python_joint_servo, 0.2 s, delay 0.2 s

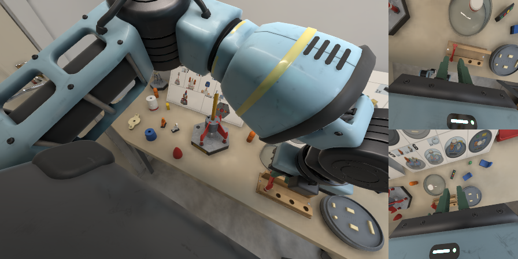R joints 144 46 -92 100 -83 93 -126, 549 -240 248, 26 0 -97, 0 -100 0, 18. L joints 144 -4 -104 100 97 -74 102, 419 -96 115, 26 0 -97, 0 -100 0, 22. Torso joints 365. Base. Camera 197 38 443, 57 32 -75, 49 -87 0
right.servo_j([2.515, 0.808, -1.614, 1.751, -1.450, 1.616, -2.199])
right.gripper.move(0.018)
left.servo_j([2.511, -0.069, -1.816, 1.747, 1.686, -1.297, 1.779])
left.gripper.move(0.022)
torso.move(0.365)
base.move(0.000, 0.000, 0.000)

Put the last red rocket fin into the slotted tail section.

right.servo_j([2.514, 0.807, -1.614, 1.749, -1.450, 1.615, -2.200])
left.servo_j([2.486, -0.073, -1.837, 1.738, 1.660, -1.282, 1.787])
